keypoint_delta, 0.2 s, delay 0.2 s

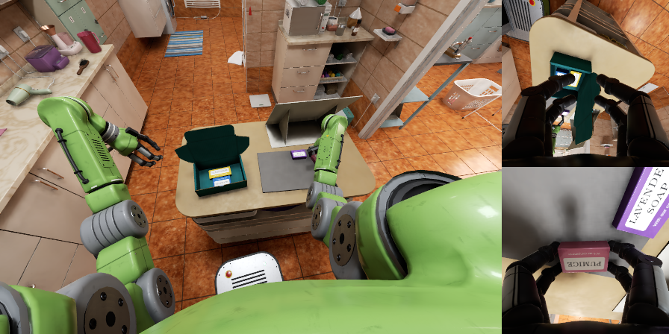R 355 719 512, 9 99 4, -38 0 93, 65, tips 19 -42 147, 18 39 146, -18 39 146, -18 -42 147. L -365 507 382, 34 92 19, -49 1 87, 29, tips 19 23 146, 18 -23 147, -18 -23 146, -18 23 146. Base. Head -14 57. Camera 1605, 0 84 54, 100 0 0

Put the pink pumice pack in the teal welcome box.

R486428498496500515502501485t500509499i500487498m500487498r500514499 L500500500498500504502500496t500500500i500500499m500500500r500501499 B500500500
